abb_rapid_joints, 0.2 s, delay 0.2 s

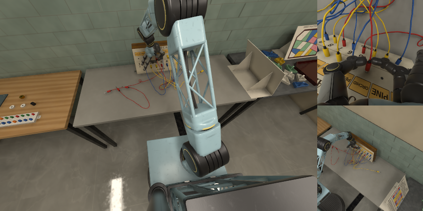R joints -15 37 -3 88 -22 49 -75, 832 88 162, 19 -27 -94, -17 94 -30, 9, tips 0 -20 158, 30 124 157, 0 12 161, -30 124 157. Torso joints 494. Base. Camera 8 194 781, 52 -8 -85, -14 -99 0
MoveAbsJ [-14.6,37.4,-2.7,88.1,-21.5,49.0,-75.3], vmax, fine, tool0;
g_MoveTo 9.2;
Set_thumb [0.0,-20.4,158.3];
Set_index [30.3,124.3,157.1];
Set_middle [0.0,12.1,161.0];
Set_ring [-30.3,123.9,157.2];
Set_torso [494.4];
Set_base [0.0,0.0,0.0];

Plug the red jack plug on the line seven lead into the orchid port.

MoveAbsJ [-14.5,37.5,-2.7,87.9,-21.5,49.1,-75.3], vmax, fine, tool0;
g_MoveTo 0.0;
Set_thumb [0.0,-4.8,150.1];
Set_index [30.3,113.0,166.1];
Set_middle [0.0,-9.9,145.7];
Set_ring [-30.3,113.0,165.6];
Set_base [0.1,0.0,0.0];
